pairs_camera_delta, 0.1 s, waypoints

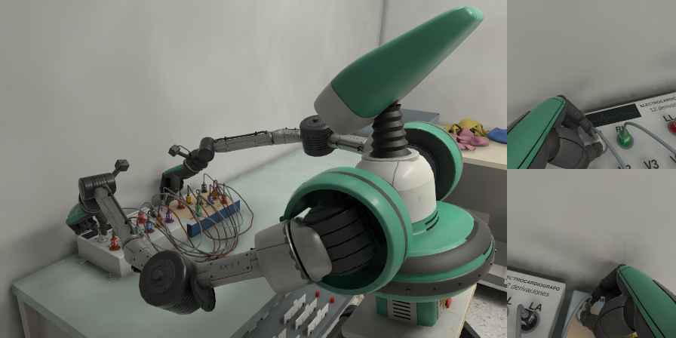R -276 100 1315, -28 96 6, -70 -25 67, 0, tips 16 37 123, 16 58 124, 7 45 63, -10 43 56, -22 42 51. L -402 162 1092, 16 76 63, 91 14 -39, 0, tips 16 -36 124, 16 -58 125, 6 -45 63, -10 -43 56, -22 -42 51. Base. Camera 1419, 2 -94 -34

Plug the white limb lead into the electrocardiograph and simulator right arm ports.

R: position x=+0 y=+6 z=+2 rotation rx=-0.3 ry=-0.1 rz=+0.1 grip=+1 thumb thumb_x=+3 thumb_y=+28 thumb_z=-13 index index_x=+5 index_y=-27 index_z=-14 middle middle_x=+0 middle_y=+0 middle_z=+0 ring ring_x=+0 ring_y=+0 ring_z=+0 little little_x=+1 little_y=-1 little_z=+0 | L: position x=+0 y=+6 z=+2 rotation rx=+0.3 ry=+0.3 rz=-0.5 grip=-1 thumb thumb_x=+2 thumb_y=-30 thumb_z=-14 index index_x=+6 index_y=+30 index_z=-15 middle middle_x=+0 middle_y=+0 middle_z=+0 ring ring_x=+0 ring_y=+0 ring_z=+0 little little_x=+0 little_y=+1 little_z=+0 | base forward=+0 left=+0 turn_left=+0.0
